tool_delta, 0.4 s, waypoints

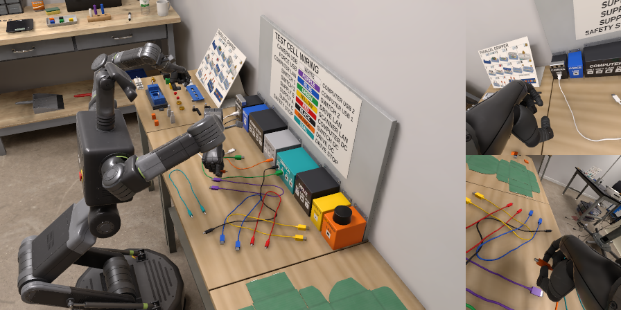R -47 1082 1344, 18 98 -4, -19 0 -98, 0, tips 17 39 104, 19 58 107, 6 45 63, -10 43 56, -22 42 51. L -224 941 1771, 20 97 -16, -63 0 -77, 12, tips 17 -28 107, 17 -66 108, 6 -43 74, -10 -40 66, -21 -39 59. Base. Camera 1183, 0 59 81, 100 0 0

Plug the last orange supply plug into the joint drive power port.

R626573516506503471500t503517490i504480486m500500501r500499500l501499500 L500500500500500500499t500500500i500500500m500500500r500500500l501500500 B500500500
